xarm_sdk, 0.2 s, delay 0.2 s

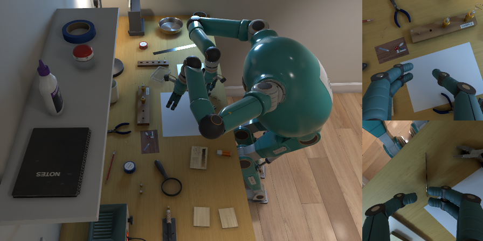R 328 -23 14, 1 0 -100, 47 88 1, 18, tips 0 -18 130, 12 17 131, -12 17 131. L 490 189 133, 35 -1 -94, -17 -98 -6, 38, tips 0 28 146, 12 -27 147, -12 -27 147. Base. Camera 361 1374 1294, 5 -68 -73, -100 -9 1
right.set_servo_cartesian([327.5, -23.0, 14.3, 179.7, 0.2, 151.8])
right.set_gripper_position(123)
right.move_thumb(0.0, -18.3, 129.8)
right.move_index(11.5, 17.0, 130.9)
right.move_middle(-11.5, 17.2, 131.0)
left.set_servo_cartesian([490.1, 188.8, 132.7, -176.5, -20.1, -11.1])
left.set_gripper_position(257)
left.move_thumb(0.0, 28.3, 145.7)
left.move_index(11.5, -26.7, 146.5)
left.move_middle(-11.5, -27.2, 146.6)
base.move(0.0, 0.0, 0.0)

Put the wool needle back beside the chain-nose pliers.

right.set_servo_cartesian([334.4, -15.5, 68.0, 176.3, 0.7, 144.0])
right.set_gripper_position(121)
right.move_thumb(0.0, -18.4, 129.8)
right.move_index(11.5, 17.3, 130.9)
right.move_middle(-11.5, 17.8, 131.0)
left.set_servo_cartesian([490.0, 188.8, 132.8, -176.5, -20.1, -11.1])
left.set_gripper_position(260)
left.move_index(11.5, -27.7, 146.8)
left.move_middle(-11.5, -27.4, 146.8)
base.move(0.1, 0.1, 0.0)
